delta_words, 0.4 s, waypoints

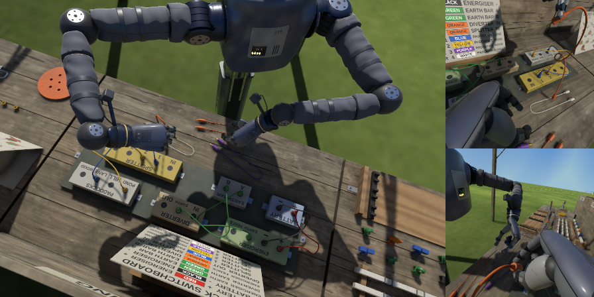R -98 723 396, 36 81 47, 93 -31 -18, 1, tips 9 35 124, 19 56 126, 6 46 63, -10 43 56, -22 42 51. L 91 844 473, -46 71 52, 53 -25 81, 16, tips 15 -25 124, 15 -69 125, 7 -43 74, -10 -40 66, -22 -39 60. Base. Camera 1081, 8 90 43, 100 -9 0

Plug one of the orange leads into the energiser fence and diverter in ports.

R right 67 up 39 away 24 tipaway 12 cw 6 tipleft 10 close 1t509524491i501476489m500499501r501499500l501499501 L left 27 down 44 away 3 tipnear 7 cw 14 tipleft 5 open 1t500501500i499500500m500500500r500500500l500500500 B500500500
